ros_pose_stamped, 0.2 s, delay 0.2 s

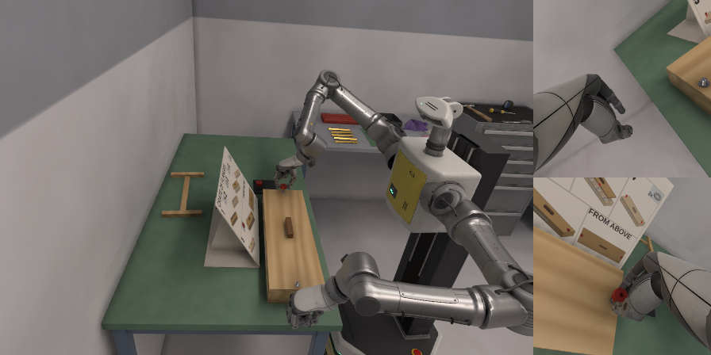R 547 -204 97, 0 0 -100, 97 -26 0, 13, tips 15 31 134, 17 72 135, 7 48 68, -11 47 60. L 598 478 103, 0 0 -100, -100 8 0, 14, tips 15 -29 134, 16 -72 135, 7 -47 80, -11 -43 71. Base. Camera 799 1021 866, -12 -85 -51, -99 10 7
right_pose: {position: {x: 0.5466, y: -0.2040, z: 0.0974}, orientation: {x: 0.792, y: 0.610, z: -0.001, w: 0.001}}
right_gripper: {position: 0.0127}
right_thumb: {thumb_x: 0.0154, thumb_y: 0.0312, thumb_z: 0.1338}
right_index: {index_x: 0.0168, index_y: 0.0718, index_z: 0.1352}
right_middle: {middle_x: 0.0070, middle_y: 0.0485, middle_z: 0.0677}
right_ring: {ring_x: -0.0107, ring_y: 0.0471, ring_z: 0.0601}
left_pose: {position: {x: 0.5983, y: 0.4782, z: 0.1031}, orientation: {x: 0.677, y: -0.736, z: 0.002, w: 0.000}}
left_gripper: {position: 0.0138}
left_thumb: {thumb_x: 0.0151, thumb_y: -0.0294, thumb_z: 0.1345}
left_index: {index_x: 0.0162, index_y: -0.0720, index_z: 0.1351}
left_middle: {middle_x: 0.0071, middle_y: -0.0468, middle_z: 0.0798}
left_ring: {ring_x: -0.0107, ring_y: -0.0430, ring_z: 0.0714}
base: {forward: 0.0000, left: 0.0000, turn_left: 0.000}

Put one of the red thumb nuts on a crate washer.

right_pose: {position: {x: 0.5467, y: -0.2041, z: 0.0955}, orientation: {x: 0.792, y: 0.610, z: -0.001, w: 0.001}}
right_gripper: {position: 0.0000}
right_thumb: {thumb_x: 0.0155, thumb_y: 0.0434, thumb_z: 0.1306}
right_index: {index_x: 0.0184, index_y: 0.0591, index_z: 0.1319}
right_middle: {middle_x: 0.0070, middle_y: 0.0482, middle_z: 0.0683}
right_ring: {ring_x: -0.0107, ring_y: 0.0472, ring_z: 0.0601}
left_pose: {position: {x: 0.5984, y: 0.4781, z: 0.1031}, orientation: {x: 0.677, y: -0.736, z: 0.002, w: 0.000}}
left_thumb: {thumb_x: 0.0148, thumb_y: -0.0286, thumb_z: 0.1338}
left_index: {index_x: 0.0161, index_y: -0.0718, index_z: 0.1351}
left_middle: {middle_x: 0.0069, middle_y: -0.0471, middle_z: 0.0797}
left_ring: {ring_x: -0.0108, ring_y: -0.0430, ring_z: 0.0715}
base: {forward: 0.0000, left: 0.0002, turn_left: 0.000}
